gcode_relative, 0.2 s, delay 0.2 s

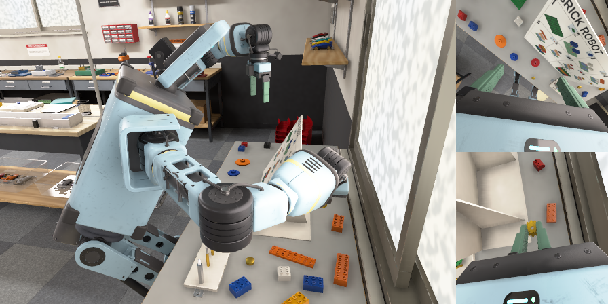R 507 -354 132, 28 52 -81, 88 -47 1, 18. L 472 35 356, 0 0 -100, 0 -100 0, 110. Base. Camera 46 -1022 638, 25 88 -41, 96 -29 -5

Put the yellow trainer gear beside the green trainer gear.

T1 G91 G1 X-47.7 Y-22.5 Z-0.3 A0.0 B0.4 C-0.6 S9.1
